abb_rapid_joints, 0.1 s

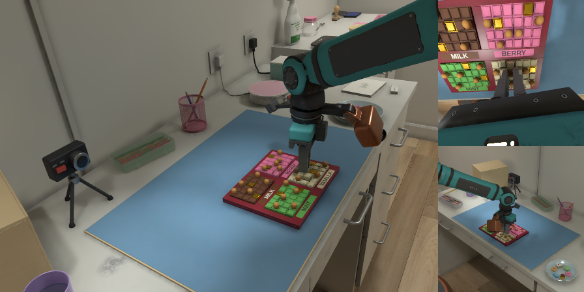R joints 22 2 115 0 63 143, 595 -219 48, 0 0 -100, 26 -97 0, 10. Camera 261 430 527, 59 -64 -50, -77 -64 -9
MoveAbsJ [22.3,2.0,115.1,-0.1,62.7,142.6], vmax, fine, tool0;
g_MoveTo 10.1;

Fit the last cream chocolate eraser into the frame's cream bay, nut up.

MoveAbsJ [22.3,2.3,115.6,-0.1,61.8,142.6], vmax, fine, tool0;
g_MoveTo 0.1;
